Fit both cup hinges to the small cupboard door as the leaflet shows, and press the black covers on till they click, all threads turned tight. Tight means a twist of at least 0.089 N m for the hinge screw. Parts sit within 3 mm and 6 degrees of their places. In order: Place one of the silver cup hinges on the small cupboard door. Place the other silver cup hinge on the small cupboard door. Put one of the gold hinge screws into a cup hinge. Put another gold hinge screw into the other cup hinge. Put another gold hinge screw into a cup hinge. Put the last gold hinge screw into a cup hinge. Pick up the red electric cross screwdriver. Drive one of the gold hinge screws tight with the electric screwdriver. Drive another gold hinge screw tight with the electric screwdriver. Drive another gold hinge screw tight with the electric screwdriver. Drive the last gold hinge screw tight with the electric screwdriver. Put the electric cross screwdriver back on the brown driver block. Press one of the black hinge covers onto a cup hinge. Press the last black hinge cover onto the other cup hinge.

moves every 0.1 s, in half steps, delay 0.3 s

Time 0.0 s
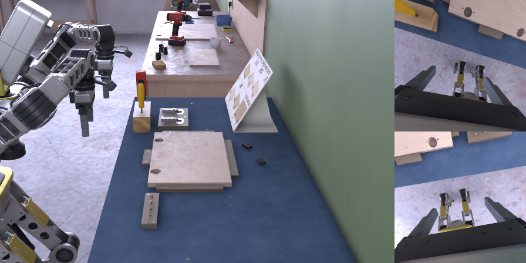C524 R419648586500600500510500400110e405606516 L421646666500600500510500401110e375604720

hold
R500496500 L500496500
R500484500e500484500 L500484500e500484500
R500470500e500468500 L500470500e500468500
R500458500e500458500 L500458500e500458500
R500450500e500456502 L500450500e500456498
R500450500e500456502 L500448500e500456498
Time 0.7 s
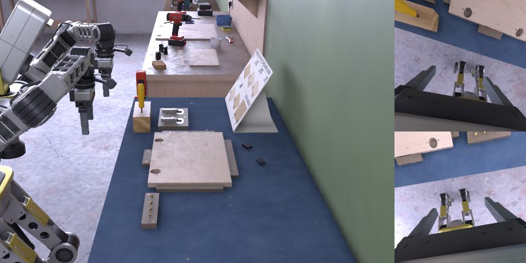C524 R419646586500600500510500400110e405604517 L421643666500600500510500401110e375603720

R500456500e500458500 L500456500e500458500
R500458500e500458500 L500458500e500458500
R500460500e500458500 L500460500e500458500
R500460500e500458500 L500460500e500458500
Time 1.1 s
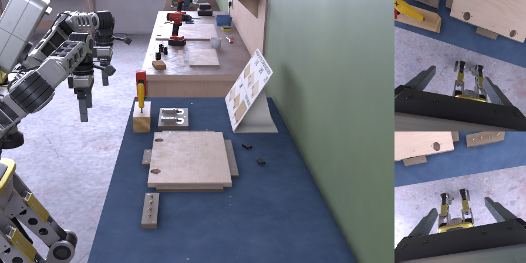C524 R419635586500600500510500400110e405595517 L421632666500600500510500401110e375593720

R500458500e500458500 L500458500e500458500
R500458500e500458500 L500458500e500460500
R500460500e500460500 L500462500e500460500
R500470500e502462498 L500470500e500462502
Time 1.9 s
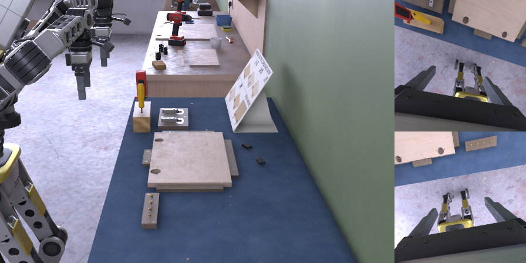C524 R419618586500600500510500400110e405576516 L421616666500600500510500401110e375574720

hold
hold
B500500502
B502500509
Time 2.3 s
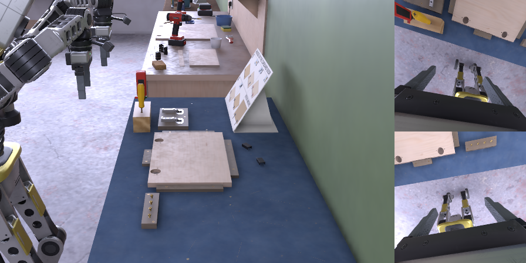C524 R419618586500600500510500400110e405576516 L421616666500600500510500401110e375574720

B504500518
B505500528
R502500502 B507500537
L498500502 B509500546
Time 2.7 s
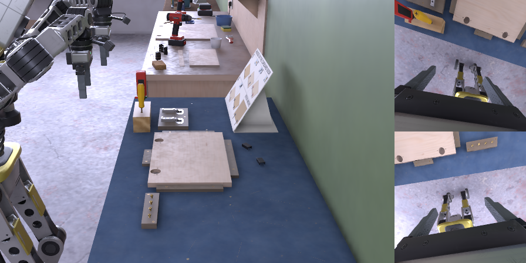C524 R420618588500600500512500401110e408576518 L420616668500600500513500401110e373574721

B510501554
R500500502 B511501561
B512501567
B513501571
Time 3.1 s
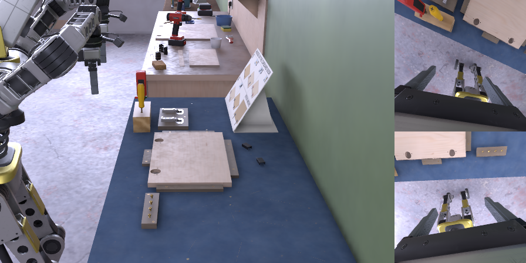C524 R425618598500600500523500403110e419576526 L416616677500600500524500403110e365574724

L500500500 B514501575
B515501579
B515501581
B515501581
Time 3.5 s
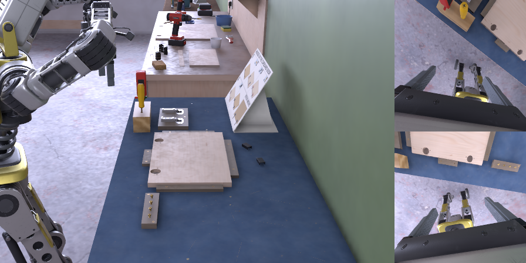C524 R431618618500600500543500410110e439576545 L406616693500600500543500410110e346574729

B515501579
B515501578
B514501575
B513501571
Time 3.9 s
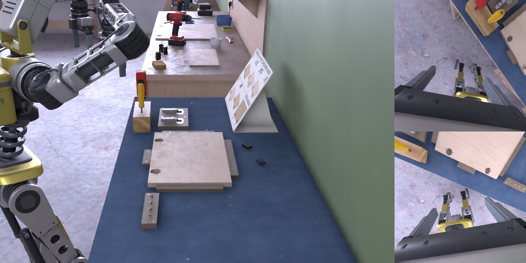C524 R433618642500600500564500423110e458576573 L390616709500600500564500423110e324574729

B512501565
B511501559
B509500552
B508500544
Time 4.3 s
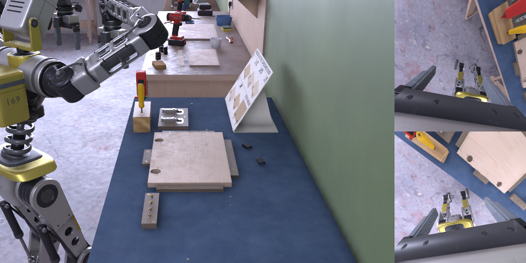C524 R429618664500600500579500439110e469576602 L372616720501600500579500439110e303574724

B507500535
B505500526
L502500500 B503500517
R502500498
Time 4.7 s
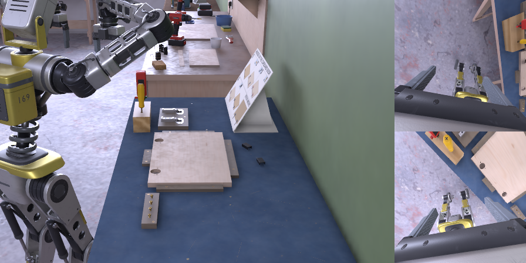C524 R424618678500600500587500451110e473576624 L359616724501600500588500452110e289574718

B501500497
L502500500 B502500488
B504500479
B506500469
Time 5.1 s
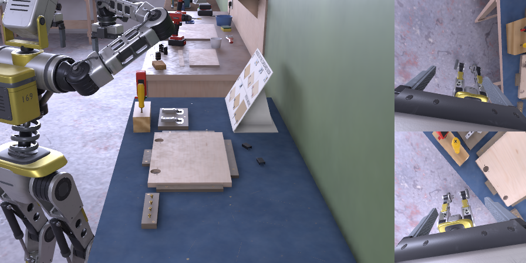C524 R422618681500600500589500455110e473576632 L356616725500600500589500455110e285574715

B507500461
R502500498 L502500500 B508500453
B510499445
B511499438
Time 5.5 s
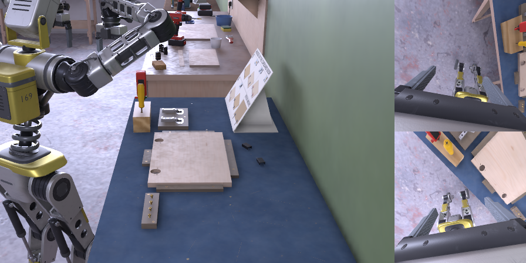C524 R427618678500600500586500448110e474576626 L364616727500600500586500449110e291574721

B512499433
L502500500 B513499429
B513499425
B514499421
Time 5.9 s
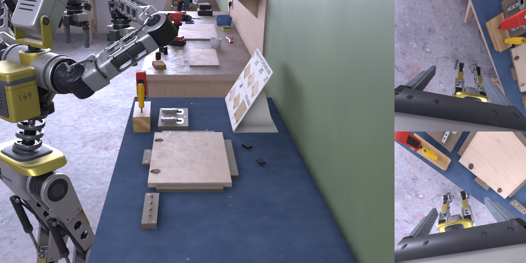C524 R438618669500600500576500434110e475576611 L384616728500600500576500435110e310574734

B514499419
B514499419
B514499420
B514499421
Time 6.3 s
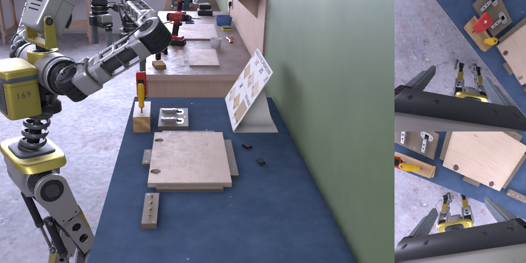C524 R449618654500600500558500419110e473576590 L411616724500600500559500419110e340574747

B514499423
B513499427
B512499432
B511500438
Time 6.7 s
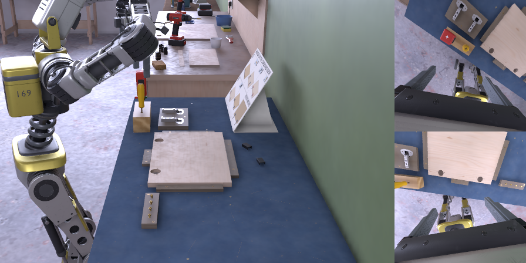C524 R457618637500600500537500407110e464576568 L437616714500600500537500407110e374574753

B510500444
B508500451
B507499459
L498500500 B506499468
